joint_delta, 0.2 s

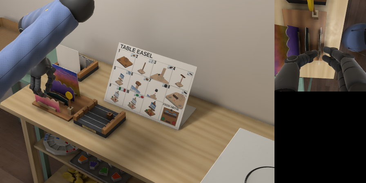R joints -49 142 39 119 -56 16 3, 677 -277 110, 1 0 -100, -93 37 -1, 14, tips 0 -19 176, 15 17 178, -15 17 178. Torso joints 605. Base. Camera -790 -1045 1269, 79 17 -59, 21 -98 0

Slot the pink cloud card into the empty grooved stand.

R488502496499509488501499t500500500i500500500m500500500 B500500500
